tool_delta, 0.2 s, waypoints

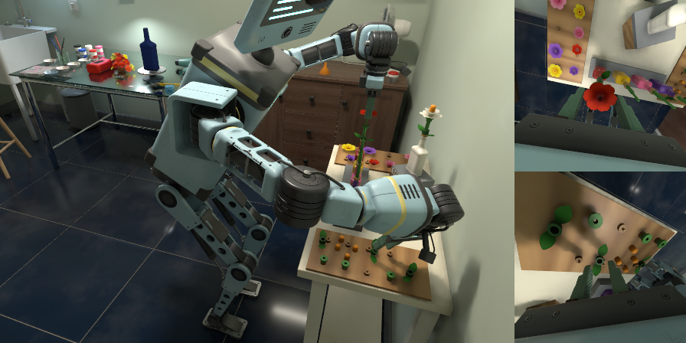R 331 640 639, -28 90 33, -94 -18 -30, 29. L 361 439 1030, 0 100 0, -32 0 -95, 56. Base. Camera 1479, 0 55 84, 100 -1 0

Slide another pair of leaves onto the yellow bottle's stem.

R500500509500500500500 L499500505500500500496
